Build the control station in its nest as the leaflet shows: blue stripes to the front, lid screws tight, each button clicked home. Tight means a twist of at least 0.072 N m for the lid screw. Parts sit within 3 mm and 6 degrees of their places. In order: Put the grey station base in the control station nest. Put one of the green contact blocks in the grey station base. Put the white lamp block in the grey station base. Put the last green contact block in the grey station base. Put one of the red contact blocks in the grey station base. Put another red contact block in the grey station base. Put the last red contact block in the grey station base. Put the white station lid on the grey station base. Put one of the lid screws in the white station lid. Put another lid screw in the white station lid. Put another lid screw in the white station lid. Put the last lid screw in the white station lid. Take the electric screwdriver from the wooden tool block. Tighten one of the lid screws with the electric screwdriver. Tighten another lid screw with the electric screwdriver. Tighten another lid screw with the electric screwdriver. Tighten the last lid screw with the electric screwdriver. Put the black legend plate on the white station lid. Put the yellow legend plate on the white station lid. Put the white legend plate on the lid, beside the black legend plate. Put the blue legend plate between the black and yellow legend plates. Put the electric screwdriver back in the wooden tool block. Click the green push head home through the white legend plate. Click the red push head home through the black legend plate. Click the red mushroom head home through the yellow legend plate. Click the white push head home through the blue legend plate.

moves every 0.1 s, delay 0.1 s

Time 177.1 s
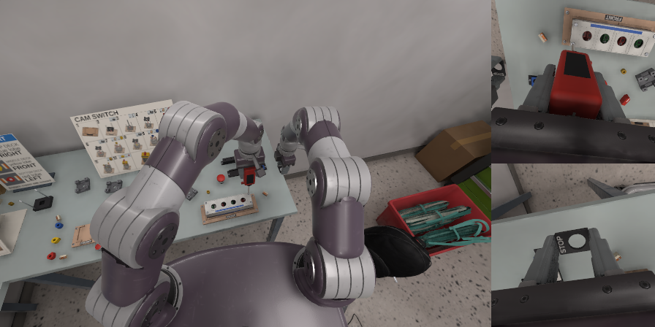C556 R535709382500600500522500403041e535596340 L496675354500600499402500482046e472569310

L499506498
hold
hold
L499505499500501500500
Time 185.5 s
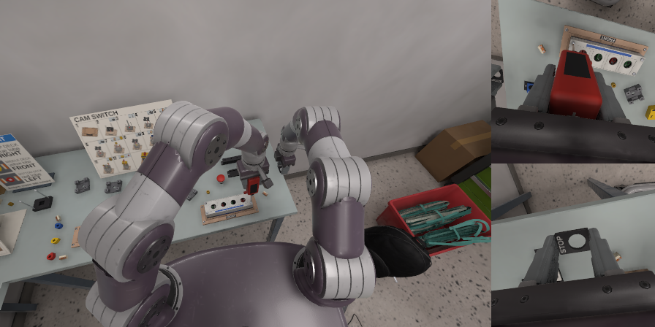C556 R535709382500600500522500403041e535595339 L499673343499600500404499472046e473564303

R466491478 L482486494
R458490473 L466485490
R454490470 L454484488
R453492470 L450484487
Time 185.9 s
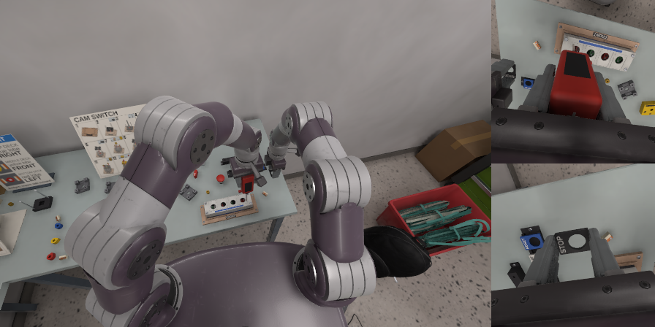C556 R522705374501600500522500403041e526589335 L491667341500600500404500472046e467559300

R454495470 L449484487500500501500
R454497470 L449486487
R454501470 L448487487
R454505471 L448489486500501501500
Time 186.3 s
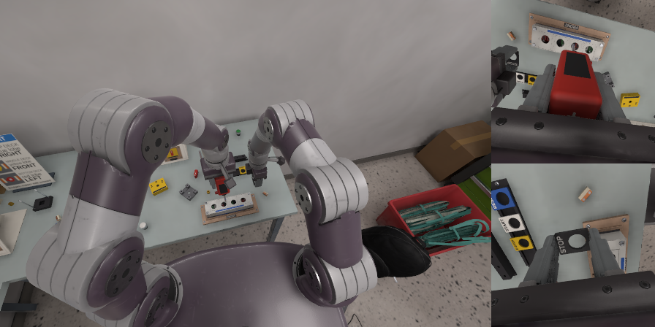C556 R503703362501600501522500403041e514584329 L471661337500600500404500472046e456551293

R455507470 L448491486
R455509470499499501500 L447494486
R458510472 L447497487
R462510475 L448499487
